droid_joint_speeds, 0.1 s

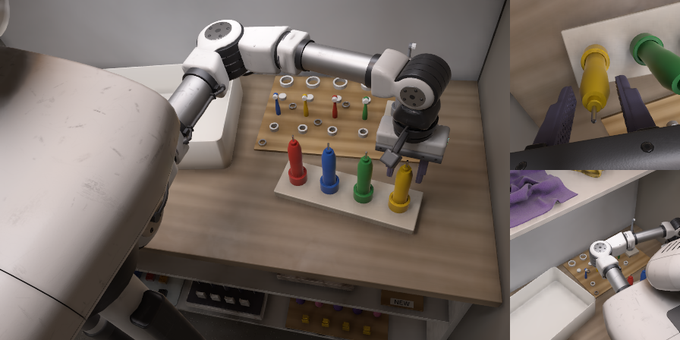R joints -5 92 85 107 87 93 79, 565 -364 135, 0 -1 -100, 0 100 -1, 42. Torso joints 634. Base. Camera 52 -391 800, 51 36 -78, 40 -90 -16

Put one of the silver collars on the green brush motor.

[-0.04, 0.22, -0.27, -0.10, -0.28, 0.20, 0.05, 0.62, -0.001, 0.000, 0.000, 0.00]
